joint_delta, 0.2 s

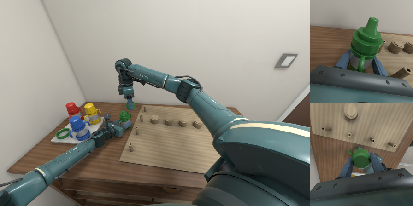R joints 85 30 -71 69 -100 104 144, 569 -208 1009, -1 0 -100, -96 28 1, 48. L joints 63 1 -92 52 -17 4 -95, 611 -173 863, 50 -81 -30, -86 -52 -1, 57. Torso joints 392. Base. Head -35 34. Camera 102 -51 1339, 68 -47 -56, -57 -82 0

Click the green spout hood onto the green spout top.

R500422484386475464464495 L500500500500500499500490 B500500500 E500500
